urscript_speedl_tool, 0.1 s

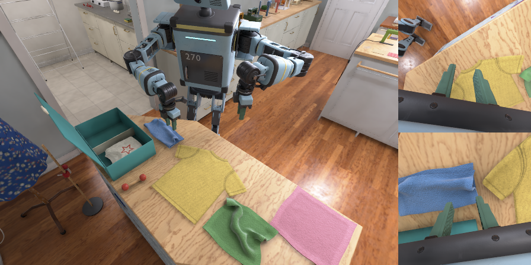R -143 697 762, -1 100 1, 70 1 -71, 40. L 194 577 709, 1 100 0, 5 0 -100, 32. Base. Camera 818, 0 70 71, 100 0 0

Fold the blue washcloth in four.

speedl(in_tool([-0.016, 0.012, 0.141, 0.00, 0.00, 0.00]), a=5) # right
rq_move(163) # right
speedl(in_tool([0.000, 0.000, 0.000, 0.00, 0.00, 0.00]), a=5) # left
rq_move(180) # left
set_base([0.000, 0.000, 0.00])
